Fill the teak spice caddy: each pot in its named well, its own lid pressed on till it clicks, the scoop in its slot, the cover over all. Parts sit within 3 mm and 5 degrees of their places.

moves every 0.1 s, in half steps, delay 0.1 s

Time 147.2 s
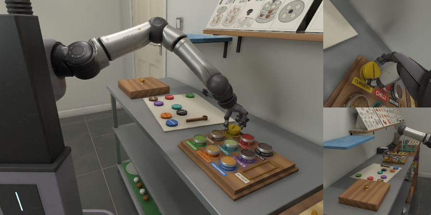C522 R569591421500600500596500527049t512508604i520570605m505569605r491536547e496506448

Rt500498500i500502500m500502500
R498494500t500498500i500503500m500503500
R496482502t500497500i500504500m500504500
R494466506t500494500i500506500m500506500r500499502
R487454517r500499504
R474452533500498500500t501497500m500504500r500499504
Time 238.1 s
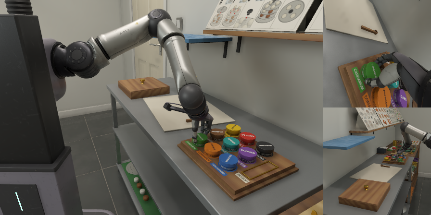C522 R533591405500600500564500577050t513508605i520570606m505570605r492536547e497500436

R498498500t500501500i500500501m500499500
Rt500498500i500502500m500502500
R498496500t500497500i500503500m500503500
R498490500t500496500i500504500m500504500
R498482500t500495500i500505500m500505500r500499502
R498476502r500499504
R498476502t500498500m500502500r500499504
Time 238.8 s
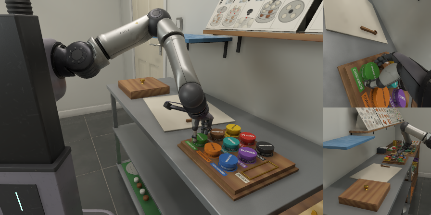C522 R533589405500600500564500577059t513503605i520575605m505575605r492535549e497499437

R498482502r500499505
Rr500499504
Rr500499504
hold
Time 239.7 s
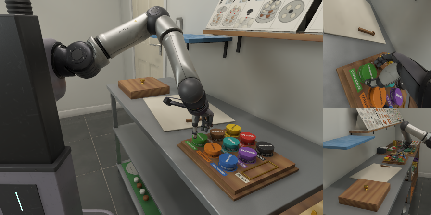C522 R533587405500600500568500573041t513512605i520565605m505566605r492534555e496498438

R498498502500538500500t500509500i500495500m500495500
R500498502500542500500t500503500i500495500m500495500
R500498502500544500500t500504500
R500498500500546500500t500502499m500497499
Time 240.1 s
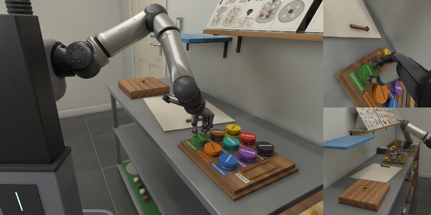C522 R533587405500600500582500557028t513518605i520558605m505558605r492534555e494496441

R498498502500546500500t501510498i499494499m500495499r500500499
R498498500500546500500t500502500i499500500m499500500r500500501e483480513
R498500502500544500500i500501500m500501500
R498500502500540500500r500500501
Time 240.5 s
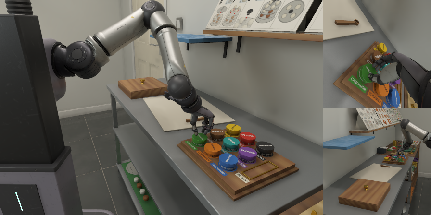C522 R534587405500600500594500535021t513523604i519556605m505557605r492534556e491493443

R498500500500534500500
R498498500500526500500
R498498500500516500500
hold
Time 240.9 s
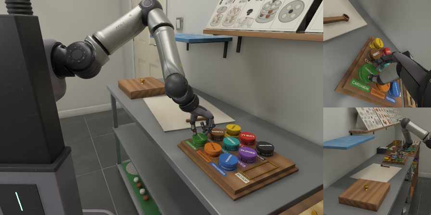C522 R534587405500600501598500519024t513522605i520558605m505558605r492534556e489491445

hold
hold
R498510502
R498522502
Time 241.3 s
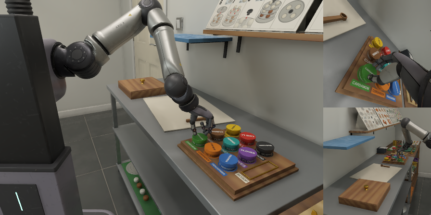C522 R533587405500600501598500518024t513522605i520558605m505558605r492534556e489491445

R500534500
R500536500
R498534500498502500500
R498528500m500500501
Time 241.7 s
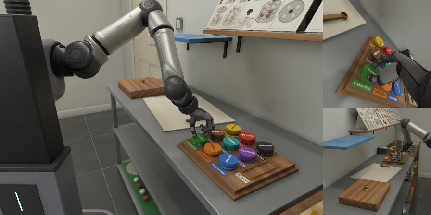C522 R533589405501600500598499518024t513521604i520558605m505558605r492534556e491493444

R500508500
R504488502m500500501
R533480516500500502500
R566478533t499500500
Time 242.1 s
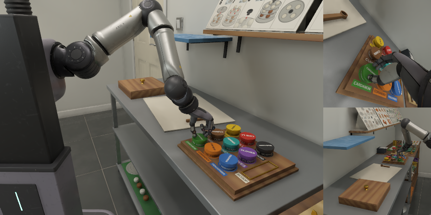C522 R535589405499600500598501518024t513521605i520558605m505558606r492534556e490492445

R590484545
R597494549
R574510538
R543524522
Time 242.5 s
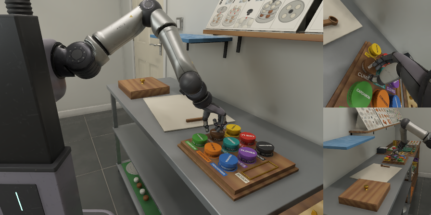C522 R549587412499600500598501518024t512521604i520558605m505558606r492534556e490493445

R516532509
R504534502
R500534502t501501500
R500530502
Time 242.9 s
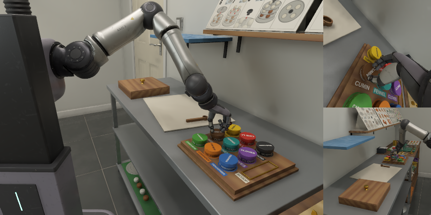C522 R551589413501600500598499518024t512520604i520557605m505556605r492534556e492495444

R500508502m500502500
R502488496i500502501
R515480471t502502501m500503501
R527478441e516510469
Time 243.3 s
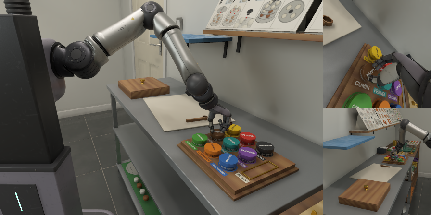C522 R552589412499600500598501518025t513521605i520558606m505558605r492534556e492494444

R536484414t500501500m500500501
R537496408m500499500
R529512430i500499499
R516524461t500499500
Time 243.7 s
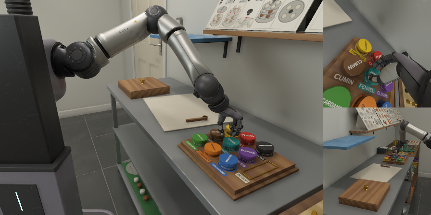C522 R558587399500600500598500518024t513522605i520558606m505558606r492534556e497499437

R505532486
R500534496
R498534498t499500500
R498530498
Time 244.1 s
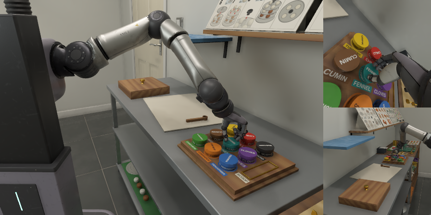C522 R559589398501600500598499518024t514521604i520557605m505557605r492534556e498502436

R498508498i500501501
R492488496t498500500
R465480482t498500500m500502501
R430478467
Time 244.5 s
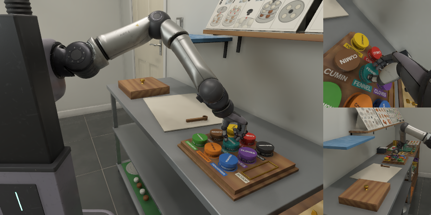C522 R558589397499600500598501518024t512521604i520558606m505558605r492534556e498501436

R402482457m500501500e490476499
R393494453t501500500m500499500
R420512466
R455526480e510518495
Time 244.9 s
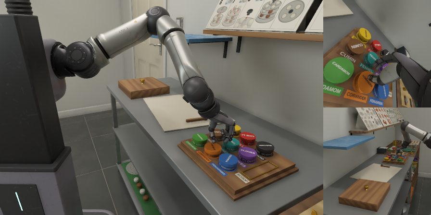C522 R543587390500600500598500518025t513521604i520558606m505558606r492534556e496498436

R482534493e514532499
R494536498e514532499
R494534500e512528495
R496530500t499499501i500499500
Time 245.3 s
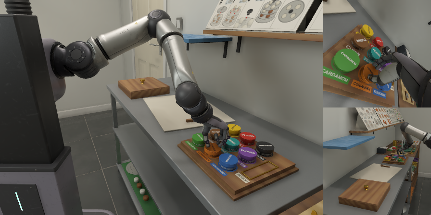C522 R541589389502600500598498518024t513522604i520559606m505558605r492534556e498501436

R496508500t499499501m500499500
R500488494i500498499
R512482469t499498501i500497499
R527480441
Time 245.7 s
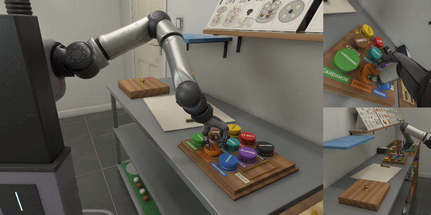C522 R542589388500600500598500518024t513521605i520558605m505558605r492534556e498502437

R538484418i500499500
R540496412i500501501
R531512434
R516524463t500501499
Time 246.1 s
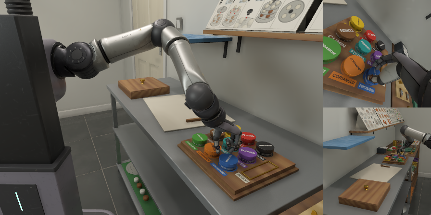C522 R548587375500600500598500518025t512520605i520558606m505557605r492534556e502510430

R505532488
R500534498
R498536500
R498530500i500500499m500501500
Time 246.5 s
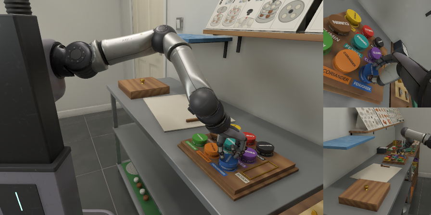C522 R549589374501600500598499518025t513520604i520558606m505557605r492534556e503513428

R498508498
R498488500t499502500e499498512
R500484500t500505500i499497500m500498500r500500499e499498512
Rt500512497i499493499m499494498r500500497
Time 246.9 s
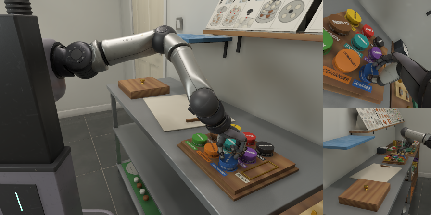C522 R549589373499600500598501518024t513522604i520558605m506558605r492534556e503513429

R496486502t502519495i499490498m499490497
R494490502t500496501i500502501m500502501r500500501
Rr500500502
hold
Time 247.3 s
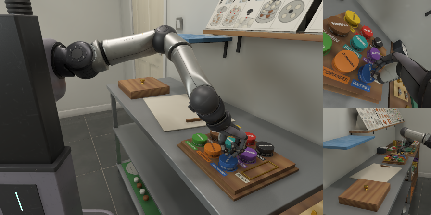C522 R548587373500600500598500518016t513527604i519555605m505555605r492534555e503513429

R504498504
R533496516
R568494533
R594496545
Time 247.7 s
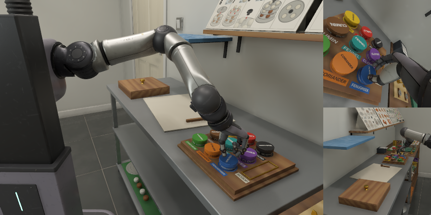C522 R553587375500600500598500518024t513521605i520557606m505558606r492534556e503513430

R601502549
R574512538
R541524522
R514532509
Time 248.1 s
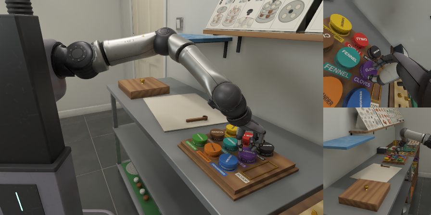C522 R566589381499600500598501518024t513521605i520557606m505558606r492534556e503515429

R502534504
R500536502t500501500m500501500
R500530502i501502500
R500508502t500502500
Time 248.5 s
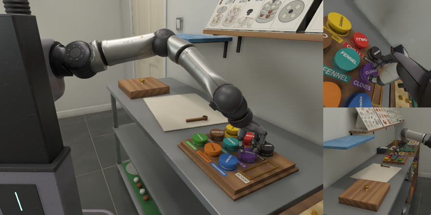C522 R566589381501600499598500518025t512519604i519556605m505557605r492534556e503516428

R506488504i501503500
R535480518t500503500
R566478535
R589482548t500501500i500500501
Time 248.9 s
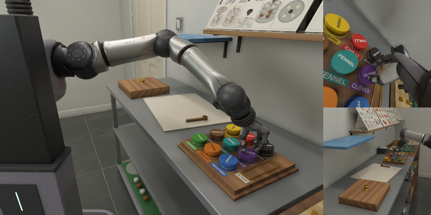C522 R571588384499600500598501518024t512521605i520559605m505558605r492534556e503516429

R595494551i500499500
R572512538
R543524522
R514532509
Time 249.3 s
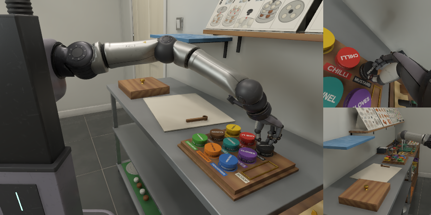C522 R583589390499600500598501518024t512522605i520558605m505558605r492534556e504521425

R502534504
R498534502
R500530500t501501500
R500508500i500501501
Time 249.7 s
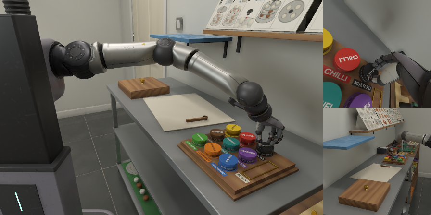C522 R584589390501600499598499518024t511520604i520557605m505557605r492534556e504523424

R498488504
R486480531t502501500i500502501e494456530
R469478560t502502500
R452482587t501501500i500501500
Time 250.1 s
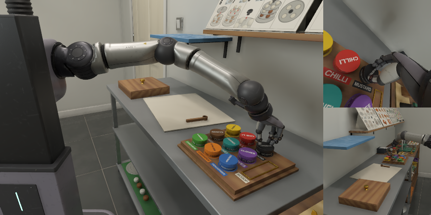C522 R583588393500600500598500518025t513521604i520558606m505558605r492534556e504518428

R447492593
R462512572i500499500
R478526541t499499500
R491534516
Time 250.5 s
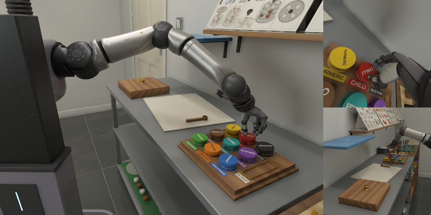C522 R576588405500600500598500518024t513522605i520558606m505558605r492534556e501509436

R494536504
R494536502
R496530500
R498508500
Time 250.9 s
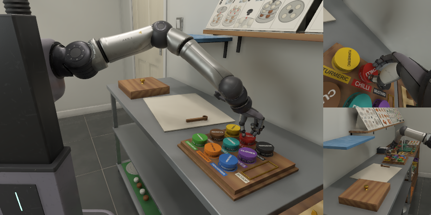C522 R576589406501600500598499518024t511522604i519558606m505558605r492534556e501510436

R496488506t502499501i501499500
R484480531t502498501
R469478564i501499499e476452537
R456482588
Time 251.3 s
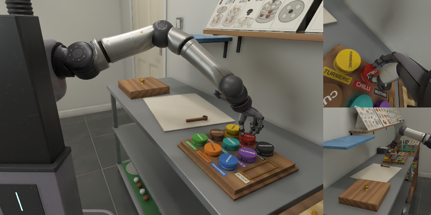C522 R575588409500600500598500518025t513521605i520557605m505558605r492534556e499506439

R455494594t499500500
R466512570i499501501
R480526539
R491534514
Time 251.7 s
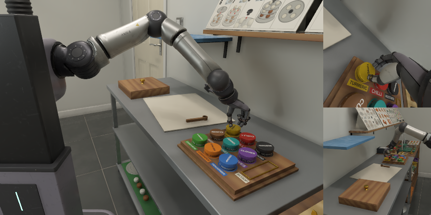C522 R569588421500600500598500518025t512520605i520558606m505558605r492534556e495501445

R496536504
R496536502t501501500
R498530500i501500500
R500510500
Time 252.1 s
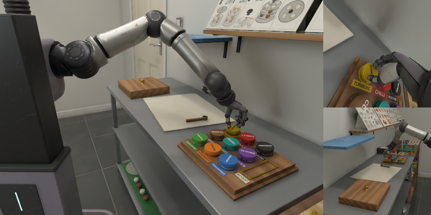C522 R569589422501600500598499518025t511521604i519559606m505558605r492534556e496501445

R500488500t502500500i501498499
R500484502
hold
hold
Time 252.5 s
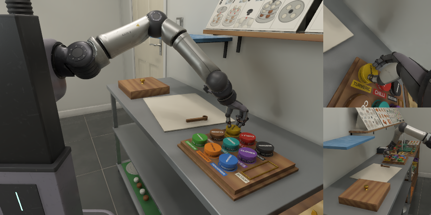C522 R569588422500600500598500518024t513521604i520557605m505558605r492534556e495500446

Ri500501501
Rt500499500
hold
hold
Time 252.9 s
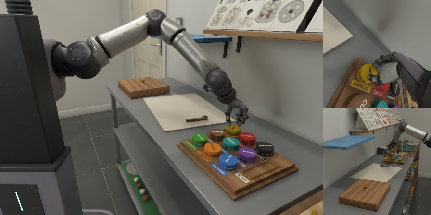C522 R569587422500600500598500518025t513521604i520558606m505558605r492534556e494500446

hold
R488488507500506500500t500494500i500506500m500506500
R477480515500512500500
R457480530500524500500
R442486545500534500500
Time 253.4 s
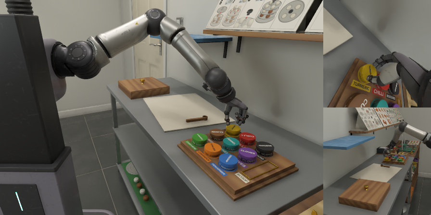C522 R567586423500600500599500514034t513516604i520563606m505563605r492534556e492497448

R431494560500544500500
R428502572500550500500
R432510584500552500500
R443516591498552500500
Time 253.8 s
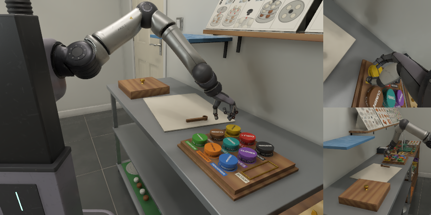C522 R557585432500600500600500491036t513515604i520564606m505564605r492534556e483491458

R457520598500552500500
R469522602500552500500
R481522601500550500500
R489524595500548502500
